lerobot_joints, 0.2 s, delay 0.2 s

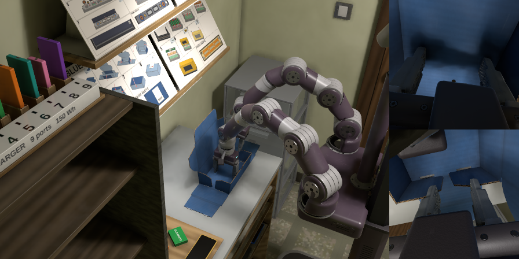R joints -13 35 16 92 -2 32 -76, 495 -96 79, 10 0 -99, 99 0 10, 46. L joints -22 44 23 76 0 37 -69, 484 19 15, 0 0 -100, -100 1 0, 80. Torso joints 666. Base. Camera -89 1360 1347, 38 -70 -60, -88 -47 -1
{"right_j1.pos": -12.5, "right_j2.pos": 35.1, "right_j3.pos": 15.6, "right_j4.pos": 92.0, "right_j5.pos": -2.1, "right_j6.pos": 31.9, "right_j7.pos": -75.8, "right_grip.pos": 49, "left_j1.pos": -21.6, "left_j2.pos": 44.2, "left_j3.pos": 23.0, "left_j4.pos": 76.2, "left_j5.pos": 0.2, "left_j6.pos": 36.6, "left_j7.pos": -69.3, "left_grip.pos": 85, "t1.pos": 666.3, "forward.pos": 0.0, "left.pos": 0.0, "turn_left.pos": 0.0}

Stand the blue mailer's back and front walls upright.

{"right_j1.pos": -12.9, "right_j2.pos": 35.4, "right_j3.pos": 17.1, "right_j4.pos": 92.9, "right_j5.pos": -3.4, "right_j6.pos": 27.7, "right_j7.pos": -74.0, "right_grip.pos": 51, "left_j1.pos": -21.7, "left_j2.pos": 44.9, "left_j3.pos": 23.9, "left_j4.pos": 76.4, "left_j5.pos": -0.1, "left_j6.pos": 34.5, "left_j7.pos": -69.0, "left_grip.pos": 85, "t1.pos": 664.0, "forward.pos": 0.1, "left.pos": 0.0, "turn_left.pos": 0.0}
